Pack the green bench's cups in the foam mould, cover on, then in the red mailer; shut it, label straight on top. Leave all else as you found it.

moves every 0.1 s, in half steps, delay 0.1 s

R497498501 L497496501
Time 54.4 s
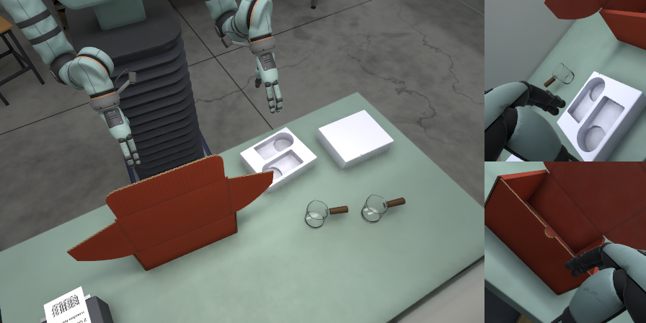C555 R430663375500600500540500408081t513490603i518589604m503590605e375655441 L514655410500600500460500592081t513510603i518411604m503410605e489654488

R498496499
R500488496496498498500e489500486
R501476489492496494500e470500467
R499466484487494491500e452496449
R498458481485490490500e436488432
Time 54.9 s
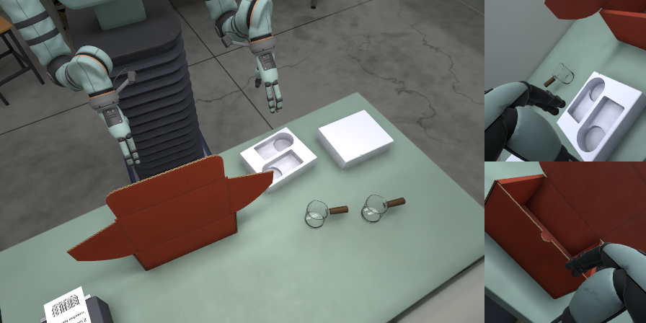C555 R430660373503600496542495409081t513490603i518589604m503590605e369655435 L514655410500600500460500592081t513510603i518411604m503410605e488654488

R497456485485486490500e422476415
R489458490488484492500e409460406
R479464496494484495500e401444403 L499498502
R470472502499484497500e398426405
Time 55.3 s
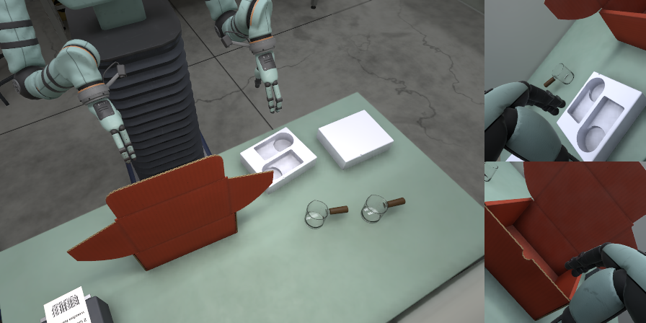C555 R429651370509599486551483415081t513490603i518589604m503590605e350647416 L514655410500600500460500592081t513510603i518411604m503410605e489653488

R456482507505488503500e399412417
R444490509510494507500e407404432
R436496510513500509500e414402448
R435498509515504510500e428410461
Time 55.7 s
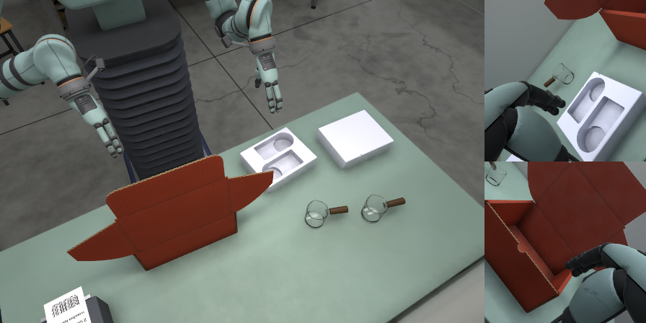C555 R419649371507599490557488418081t513490603i518589604m503590605e330627401 L514655410500600500460500592081t513510603i518411604m503410605e489653488

R440496508515506510500e443422475
R453496505512508508500e460440486
R471496503509506505500e477462493
R487498503e491484495
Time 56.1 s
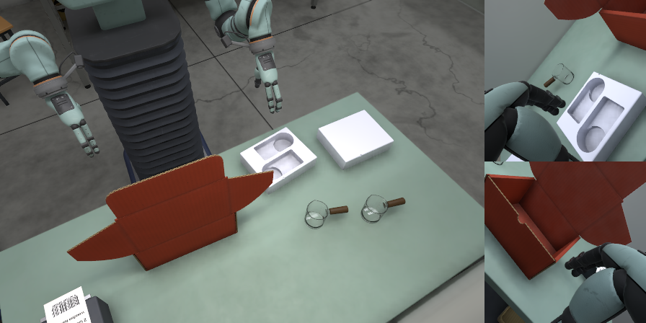C555 R407648372501600499553499415081t513490603i518589604m503590605e320614397 L514655410500600500460500592081t513510603i518411604m503410605e489653488

hold
hold
hold
hold
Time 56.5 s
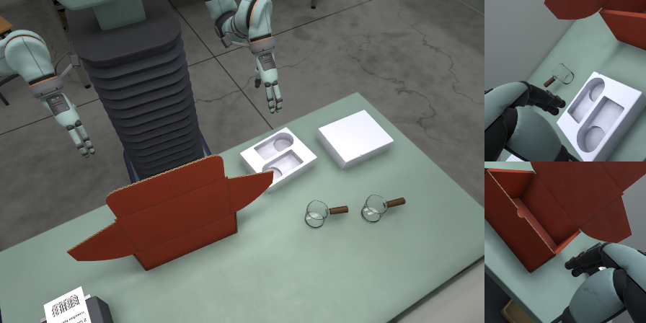C555 R406649373500600500552500415081t513490603i518589604m503590605e320613397 L514655410500600500460500592081t513510603i518411604m503410605e489654488

hold
R500496504
R499494506
hold
hold
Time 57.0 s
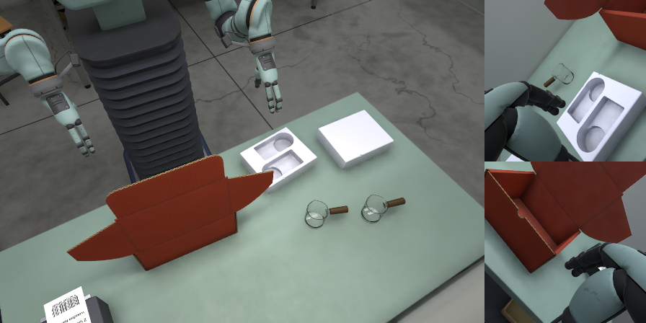C555 R406648373500600500553500415081t513490603i518589604m503590605e320613397 L514655410500600500460500592081t513510603i518411604m503410605e489654488

hold
B502504500
B506513499
R504498502499500502500 B512523497
B517533496
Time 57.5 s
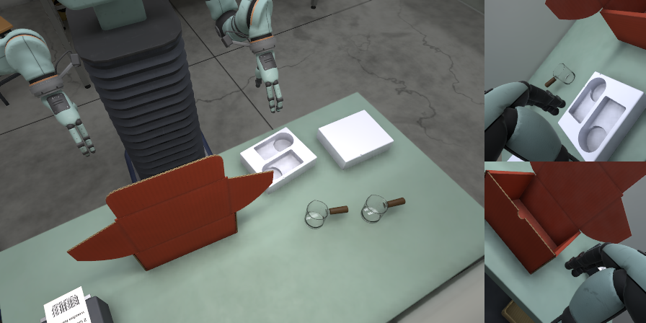C555 R408648373501600500552500415081t513490603i518589604m503590605e326613397 L516654409501600500460500592081t513510603i518411604m503410605e495654487

B522542496
B525549495
B527553494
R499496502 B529556494
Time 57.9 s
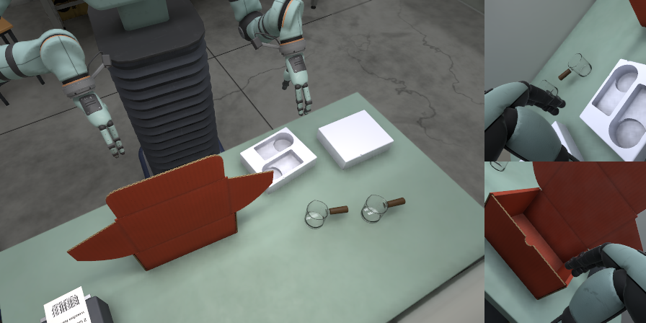C555 R430648371500600500551500414081t513490603i518589604m503590605e347613397 L538655406500600500461500592081t513510603i518411604m503410605e518654485

R496496503 B530557494
B529556494
B527553494
B524548495
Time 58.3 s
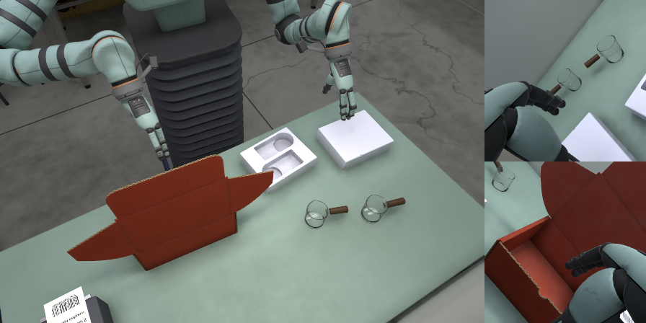C555 R456648369500600500549500413081t513490603i518589604m503590605e373613396 L564655402500600500463500593081t513510603i518411604m503410605e545654481

B520541496
B516532497
B512522498
B506512499
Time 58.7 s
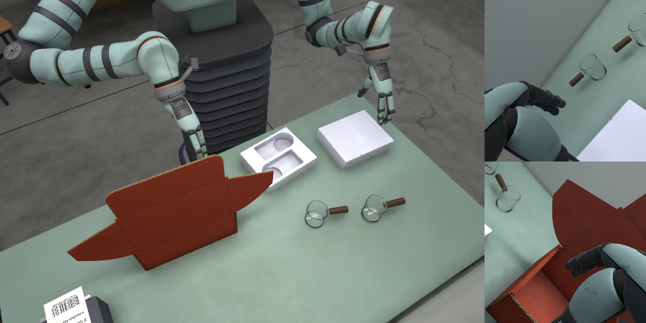C555 R474648368499600500548500413081t513490603i518589604m503590605e388613396 L583655399499600500464500593081t513510603i518411604m503410605e561654478

hold
hold
hold
hold
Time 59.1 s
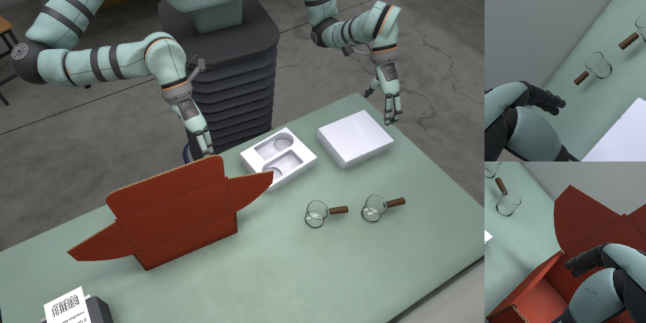C555 R474648368500600500548500412081t513490603i518589604m503590605e389613395 L583655399500600500464500593081t513510603i518411604m503410605e562654478

hold
hold
hold
hold
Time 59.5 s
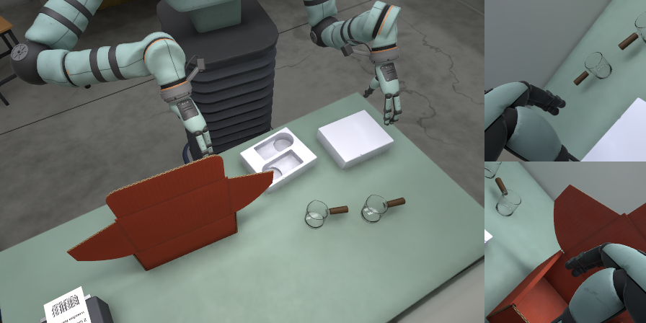C555 R475648367500600500548500412081t513490603i518589604m503590605e389613395 L584655399500600500464500593081t513510603i518411604m503410605e562654478

hold
L497504474t500495501i500505501m500506500
L496516442500498500500t500489501i500511501m500511500
L493524411500496500500t500494502i500504501m500503500
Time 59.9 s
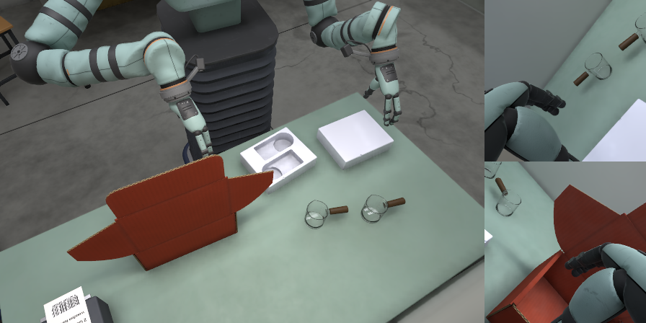C555 R474648368500600500548500412081t513490603i518589604m503590605e389613395 L583656395500600500464500593081t513508604i518414605m503414605e563652474

L491530390500496500500t500486502i500508501m500505500
L490532383498496499500t500497500i500503500m500504500
L488532382t500500499i500503499e520450425
L489530385496496498500t500503498i500500499e523438420
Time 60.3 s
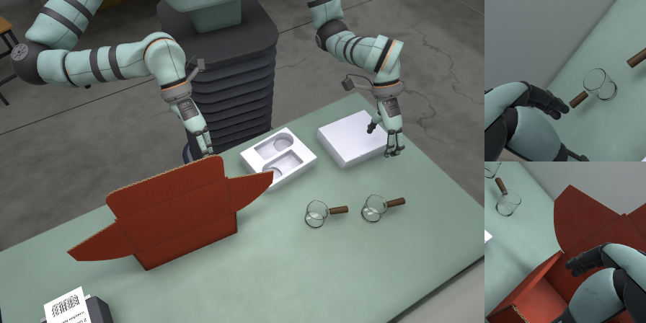C555 R475648367500600500548500412081t513490603i518589604m503590605e389613395 L581663371500600501461499592063t513497606i518423606m504421605e565644458

L492530388t500498500i500502500m500503500e508430414
L493524404497496501500t500484500i500510500m500507499
L495516430t500500499i500499500m499500500
L497508462t500504499i500497500m500498500
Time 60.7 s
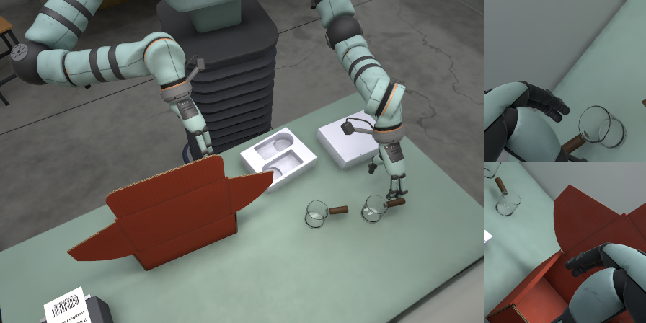C555 R474648367500600500548500412081t513490603i518589604m503590605e389613395 L579670348500600501459499591053t513492605i518428606m504426605e564629441

hold
hold
hold
hold
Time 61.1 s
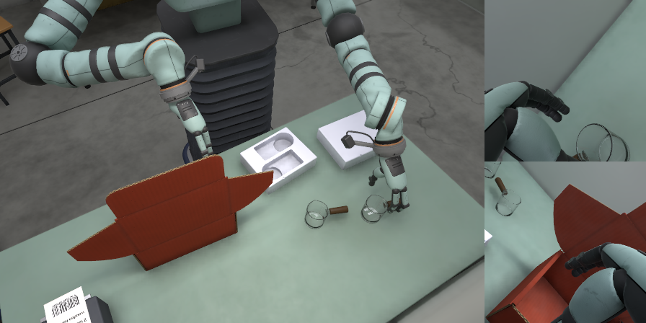C555 R474648367500600500548500412081t513490603i518589604m503590605e389613396 L579671345500600500459499591063t513498604i518423606m503423605e564628440

hold
L501494503
L500494504
hold
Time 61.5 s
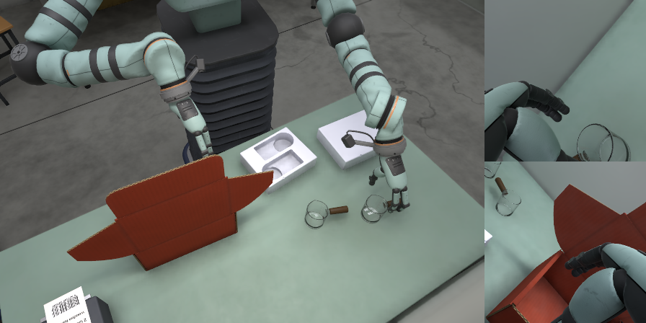C555 R474648367500600500548500412081t513490603i518589604m503590605e389613396 L579671345500600500459500591064t513499604i518423606m504423605e564628440

L500496504
hold
hold
L502520501
L502542501
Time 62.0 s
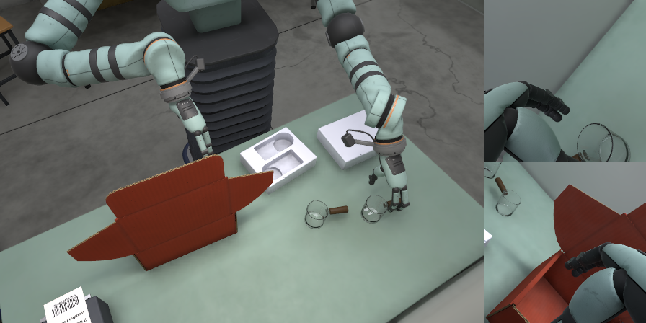C555 R474648367500600500548500412081t513490603i518589604m503590605e389613396 L579673345500600500459500591064t513499604i518423606m504423605e564628440

L502548501
L501544503t500496500i500502500m500503500
L501530503t500494500i500504500m500505500
L501518503t500494500m500505500
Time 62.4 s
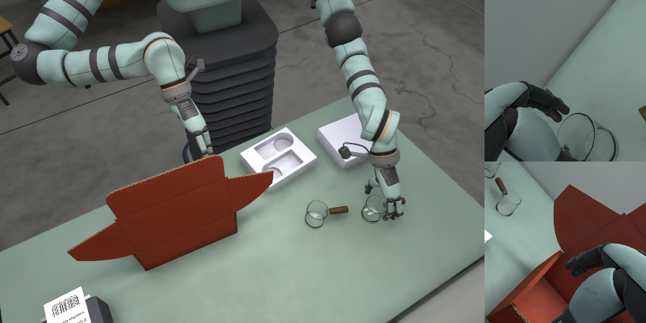C555 R474648367500600500548500412081t513490603i518589604m503590605e389613396 L579683345500600500459500591059t513496604i518425606m504425605e563628439

L500508504t500494500i500504500m500505500
Lt500495500i500504500m500505500
Lt500495500i500504500m500505500
Lt500495500i500504500m500505500
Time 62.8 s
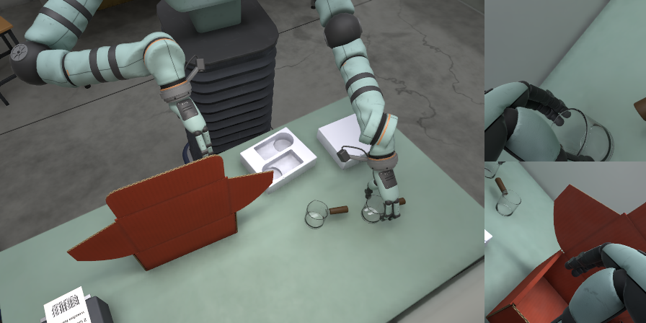C555 R474648367500600500548500412081t513490603i518589604m503590605e389613396 L579684345500600500459500591048t513490604i518430606m504431605e562628439

Lt500501500i500504500m500499500
L499496502t500496500i500502500m500501500
Lt500487499i500506499m500504499
Lt501479497i500511499m500507499
Lt501479497i500512499
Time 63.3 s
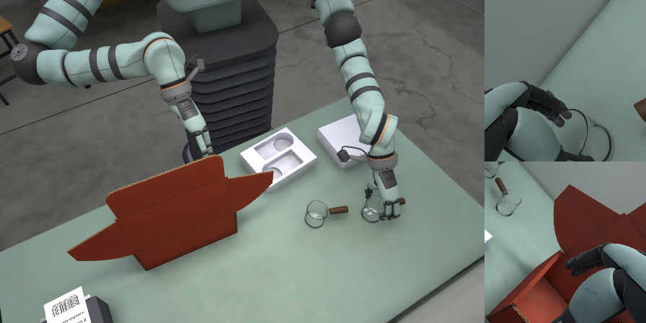C555 R474648367500600500548500412081t513490603i518589604m503590605e389613396 L579684345500600500459500591046t513489604i518431605m504432605e562627439

Lt502479496i499514498m500509498
L500496504
hold
hold
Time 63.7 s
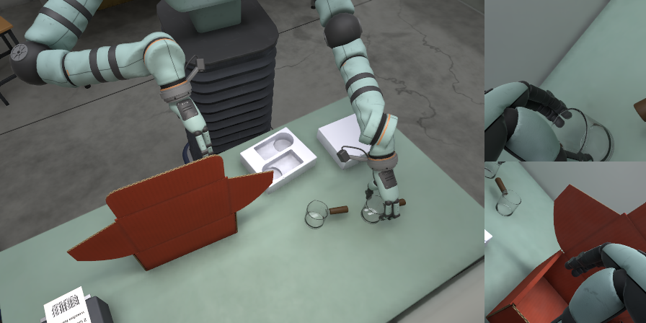C555 R474648367500600500548500412081t513490603i518589604m503590605e389613396 L579684345500600500459500591044t513488605i517431605m503432605e562628439

L495472509500504500500
L487446516500512500500
L480434526498526499500
L472434533500540500500
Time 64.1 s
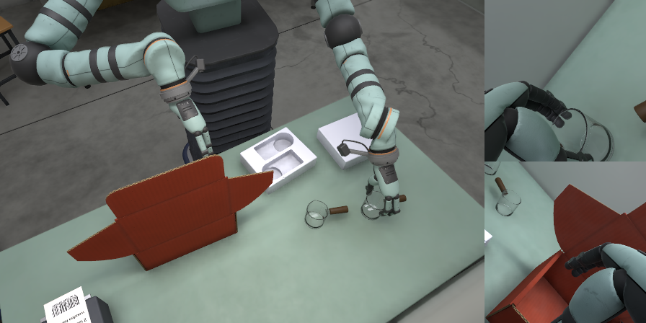C555 R474648367500600500548500412081t513490603i518589604m503590605e389613396 L577677347500600500465500594044t513488605i517431605m503432605e565632444

L464448540500554500500
L459464544500564500500
L456476547502568501500
L455482549502572501500
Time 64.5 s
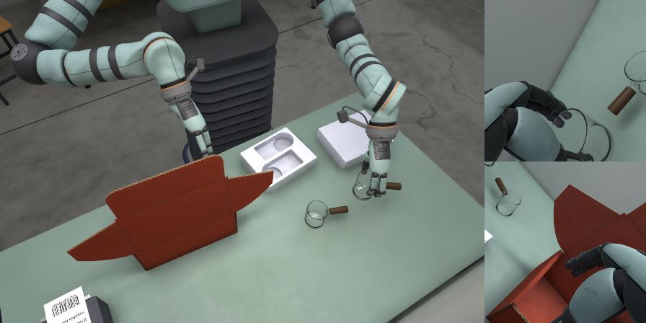C555 R474648367500600500548500412081t513490603i518589604m503590605e389613396 L569667355501600500506500600044t513488605i517431605m503432605e569636451

L455484549501574503500
L455484549501574503500
L455486549502574501500
L453488548502574501500
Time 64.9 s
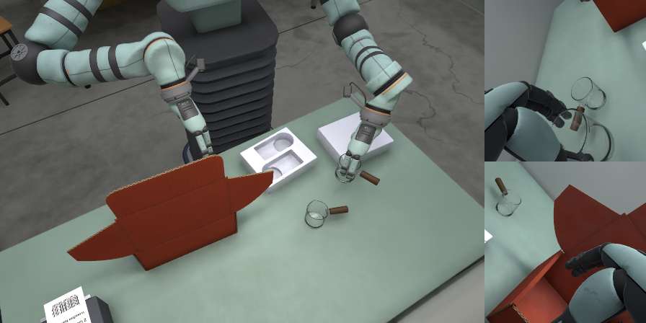C555 R474648367500600500548500412081t513490603i518589604m503590605e389613395 L560665366501600500557500582044t513488605i517431605m503432605e573637454

L453490548501574503500
L455494549501574503500
L455496549502574501500
L455498549502574501500
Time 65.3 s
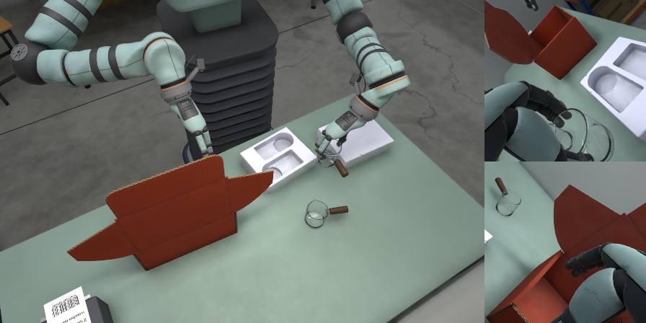C555 R474648367500600500548500412081t513490603i518589604m503590605e389613395 L550663376501600499592500539044t513488605i517431605m503432605e575635453

L455500549502574501500t500479496m501508499
L453502548502574501500
L453500548502574501500
L455502549502574501500e485488477
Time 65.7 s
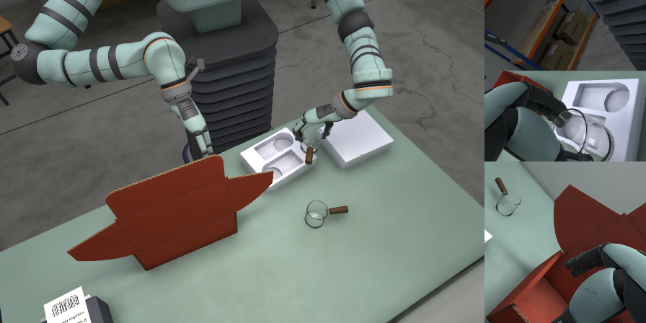C555 R474648367500600500548500412081t513490603i518589604m503590605e389613395 L540664386501600499599499485044t512488605i517431605m504432605e574632450

L455506549502574501500e482490478
L456510547502568501500e483492480
L462518539502552501500
L472526528502534501500
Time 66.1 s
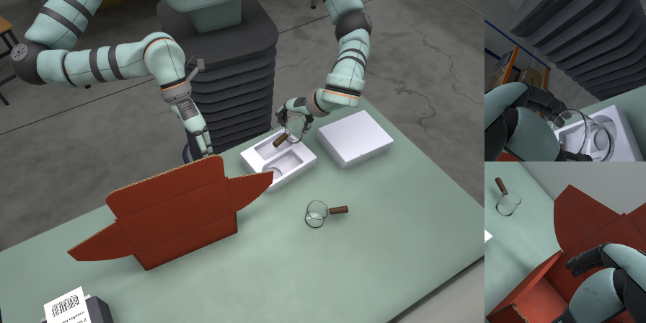C555 R474648367500600500548500412081t513490603i518589604m503590605e389613395 L530666396500600500578500438044t512488604i517431605m504432605e570631447

L486518518500518500500
hold
hold
Lt503479496
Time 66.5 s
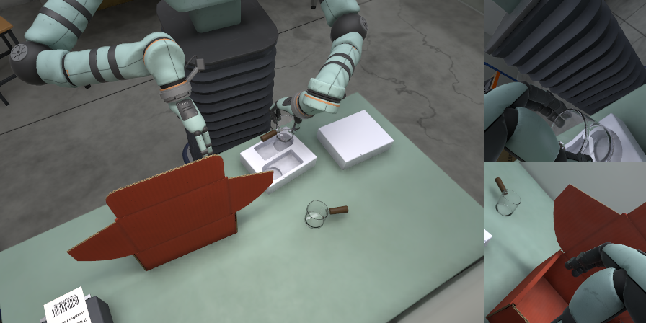C555 R474648367500600500548500412081t513490603i518589604m503590605e389613395 L528670399500600500570500429044t512488604i517431605m504432605e569632447

hold
hold
hold
L499498502
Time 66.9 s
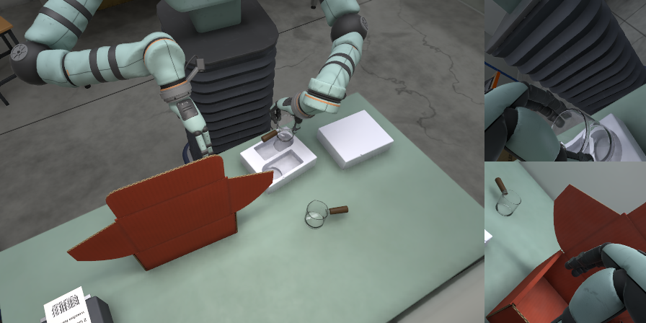C555 R474648367500600500548500412081t513490603i518589604m503590605e389613395 L528670399500600500570500429044t513488605i517431605m504432605e569632447

hold
L501498503
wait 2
L499506502499500502500
L499516502
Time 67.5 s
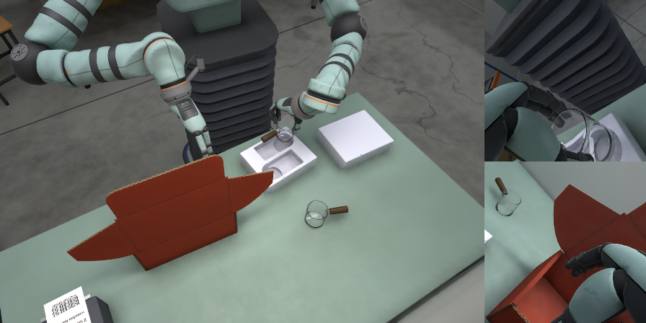C555 R474648367500600500548500412081t513490603i518589604m503590605e389613395 L527670399500600500570500429044t513488605i517431605m504432605e568633447

L499522502499500502500
L499528502
L501532503
L501532503t500484497i500510499m500506499
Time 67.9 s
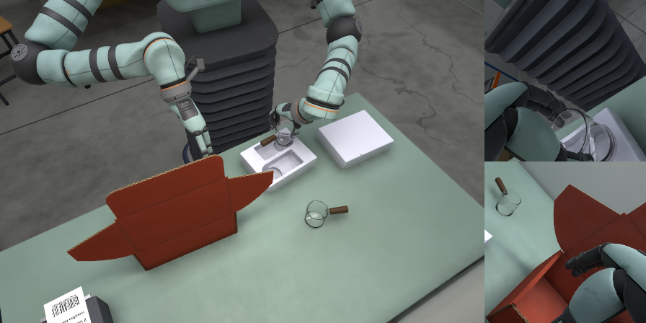C555 R474648367500600500548500412081t513490603i518589604m503590605e389613395 L527677399499600500570501429044t513488605i517431605m504432605e565636448

L501524503t500494500i500503500m500502500
L501514503t500501500i500499500m500499500
L501506503t500501500i500499500m500499500
Lt500501500i500498500m500498500
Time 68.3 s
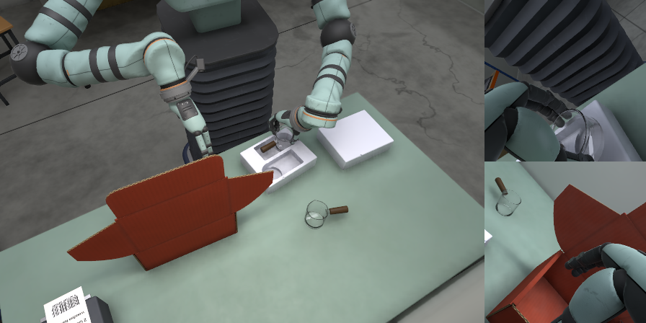C555 R474648367500600500548500412081t513490603i518589604m503590605e389613395 L527682399499600500570501429048t513490605i518430605m504431606e563638449

Lt500502500i500498500m500498500
Lt500506500i500495500m500495500
Lt500507500i500494500m500494500
Lt500505500i500497500
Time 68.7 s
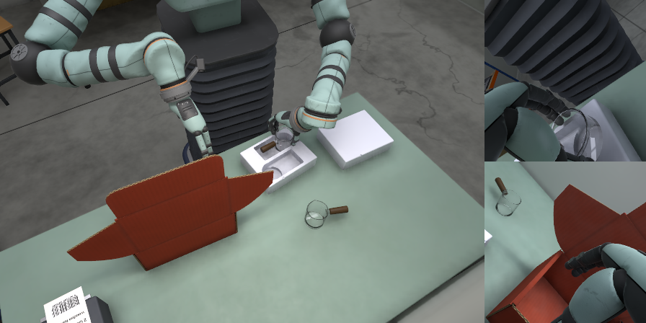C555 R474648367500600500548500412081t513490603i518589604m503590605e389613395 L527682399499600499570500429057t513495605i518425605m503426606e563638449

Li500499500
L501482503
L499462502t500502500i500498500m500498500
L505460491500486500500
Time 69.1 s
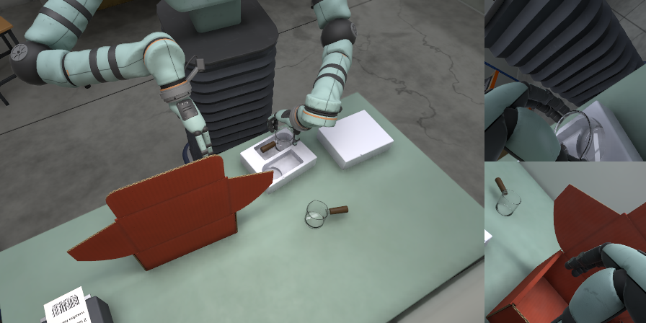C555 R474648367500600500548500412081t513490603i518589604m503590605e389613395 L527678399499600499570500429062t513498605i518424605m503424606e565636448

L510468476500468500500
L512478459500450500500
L516488446500434500500
L517494439500426500500
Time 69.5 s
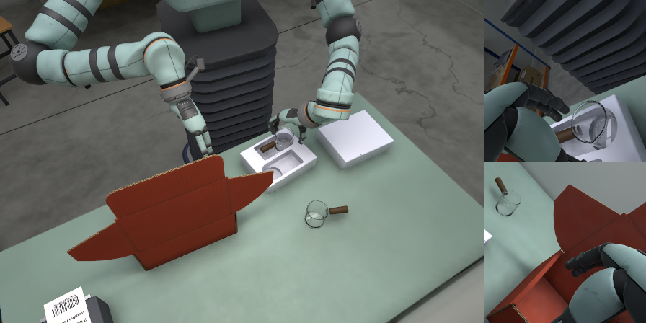C555 R474648367500600500548500412081t513490603i518589604m503590605e389613395 L530674390499600500591500458065t513499605i518422605m503422606e566635448

L517494439500424500500
L519494440498424499500
L520494438498424499500e489510504
L520494438497424501500e488508501
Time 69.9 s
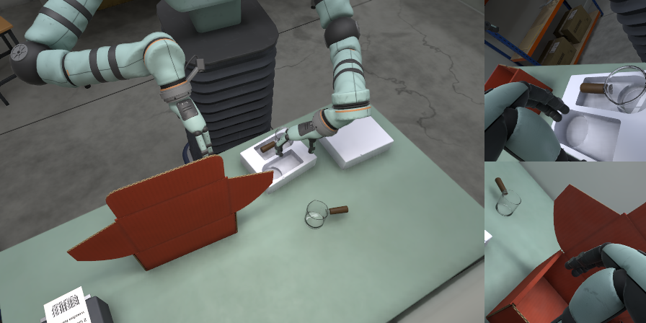C555 R474648367500600500548500412081t513490603i518589604m503590605e389613395 L534673376500600500599500514065t513499605i518422605m503422606e564636448

L517494439498424499500e504498500
L517494439498424499500e506492496
L518496438498424499500
L518494438498424499500e495492488
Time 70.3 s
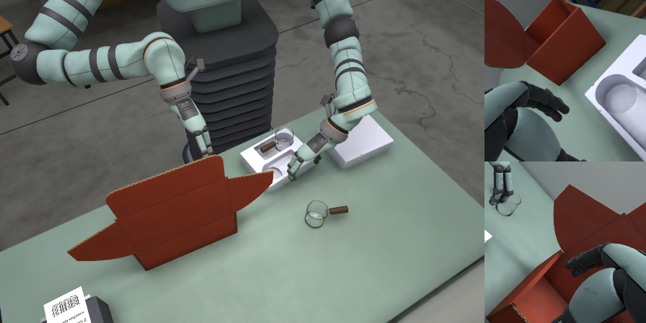C555 R474648367500600500548500412081t513490603i518589604m503590605e389613396 L537672362500600500575500566065t513499605i518422605m503422606e564635447

L517492439498424499500e498486481
L517494439498424499500e495478475
L517494439498424499500e486470466
L516494447498434499500
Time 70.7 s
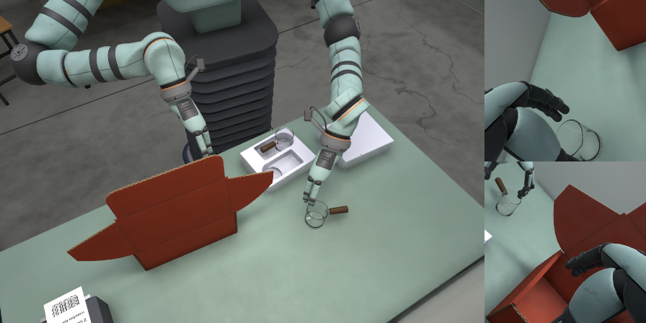C555 R474648367500600500548500412081t513490603i518589604m503590605e389613395 L541671348500600501528499596065t513499605i518422605m503422606e563630441

L512494459498448499500
L507494477498468499500
L504496493
hold
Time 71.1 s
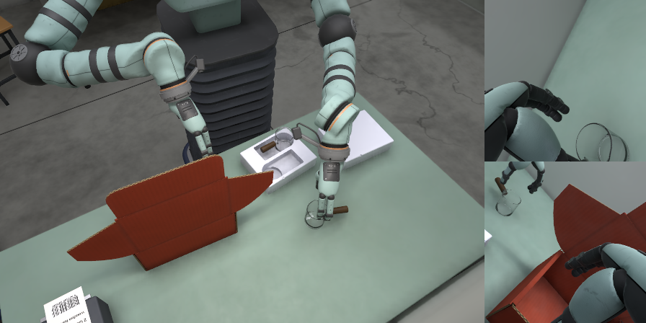C555 R474648367500600500548500412081t513490603i518589604m503590605e389613395 L543671341500600500503500600065t513499605i518422605m503422606e559627437

hold
hold
hold
L501518503
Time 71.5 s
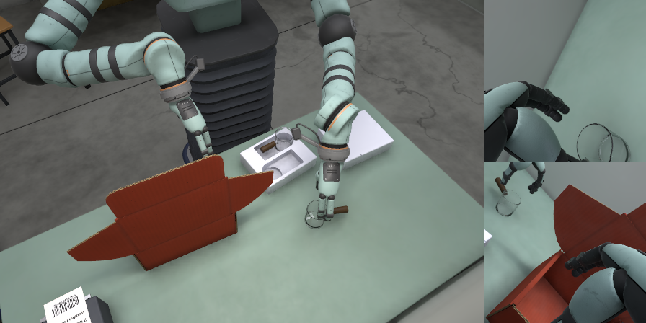C555 R474648367500600500548500412081t513490603i518589604m503590605e389613395 L543671342500600500503500600065t513499605i518422605m503422606e559627437

L501540503
L501546503
L500542504t500498500i500502500m500502500
L500530504t500496500i500504500m500505500
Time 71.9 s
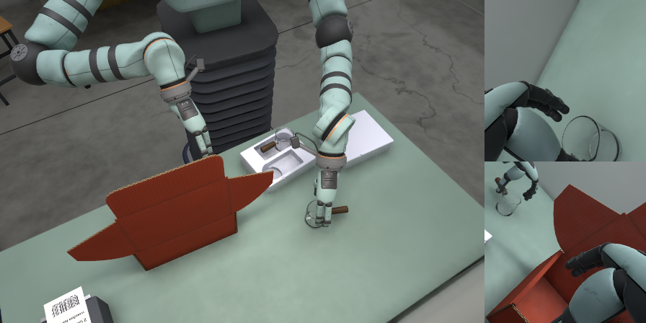C555 R474648367500600500548500412081t513490603i518589604m503590605e389613395 L543681342500600500503500600064t513499605i518423605m503423606e556628437

L501518503i500504500
L501508503t500496500i500504500m500505500
Lt500496500i500505500m500505500
Lt500496500m500505500
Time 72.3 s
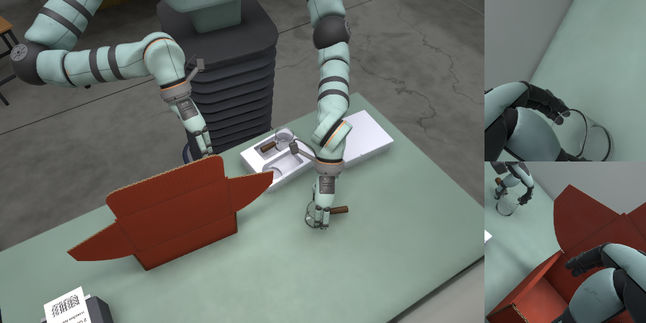C555 R474648367500600500548500412081t513490603i518589604m503590605e389613395 L543684342500600500503500600054t513494605i518428605m503429606e555628437

Lt500496500i500505500m500505500
Lt500496500i500505500m500506500
Lt500496500i500505500m500506500
Lt500499500i500501500m500501500
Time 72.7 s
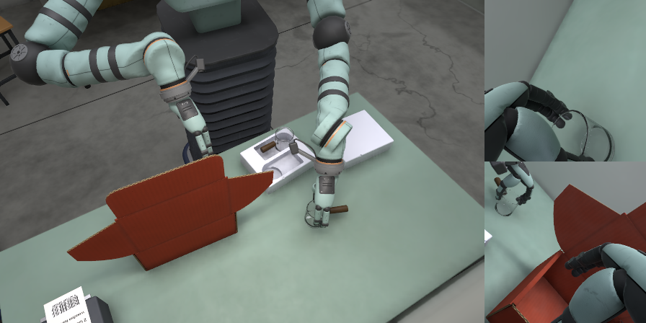C555 R474648367500600500548500412081t513490603i518589604m503590605e389613395 L543684342500600500503500600046t513492605i518433606m503434606e555628437

Lt500491499i500504499m500502499
L500494504t501482498i500509499m500504498
L497474505500498500500t501478497i500512498m500507498
L495450511500496500500
L487432520500492500500t501479496i499515498m500509498
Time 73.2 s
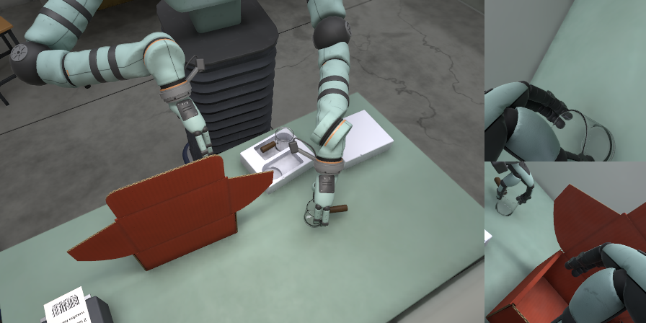C555 R474648367500600500548500412081t513490603i518589604m503590605e389613395 L542680342500600500502500600044t513490605i518433605m503434605e557629438

L477424533500488500500e529506517
L461434550500480500500t501479496e534506517
L449452566500474500500e521514520
L440470575500470500500e504520522
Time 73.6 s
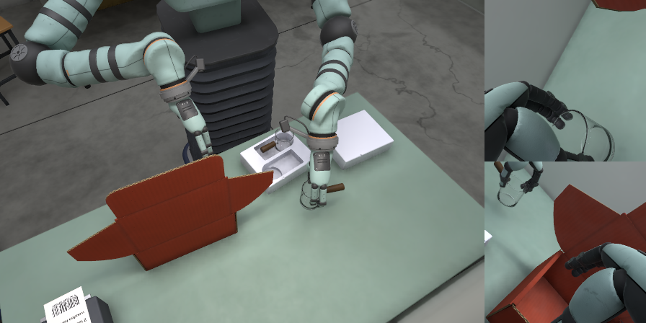C555 R474648367500600500548500412081t513490603i518589604m503590605e389613395 L536667350500600500490500599044t513490604i518434605m503434605e562632443

L438484578502466501500e495518518
L438498578502466501500e489516512
L442512574502468501500e474528516
L457524554502478501500e468530519
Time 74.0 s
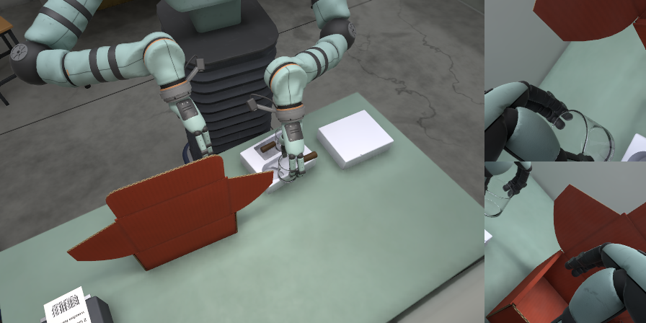C555 R474648367500600500548500412081t513490603i518589604m503590605e389613395 L523665367500600499466501594044t513490604i518434606m503434605e560637447

L471532535502488501500e476522517
L488520519
hold
L501498503
